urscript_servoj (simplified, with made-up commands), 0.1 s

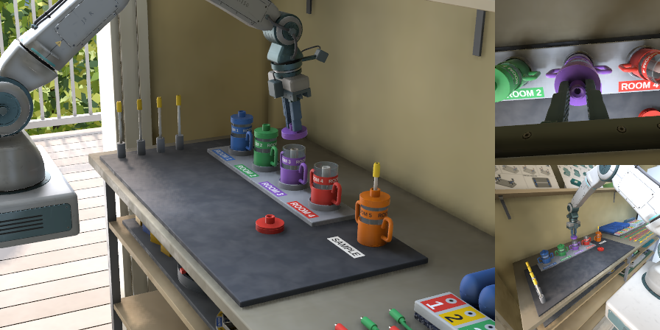R joints 4 43 4 79 -3 50 -1, 698 -15 174, 15 0 -99, 2 -100 0, 19. Torso joints 538. Base. Camera -119 -1502 656, 40 86 -33, 91 -42 0
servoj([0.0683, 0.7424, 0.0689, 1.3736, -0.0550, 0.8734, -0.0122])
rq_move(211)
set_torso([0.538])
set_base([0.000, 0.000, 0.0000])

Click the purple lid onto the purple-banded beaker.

servoj([0.0697, 0.7474, 0.0684, 1.3932, -0.0553, 0.8492, -0.0127])
rq_move(229)
set_base([0.000, 0.000, 0.0001])
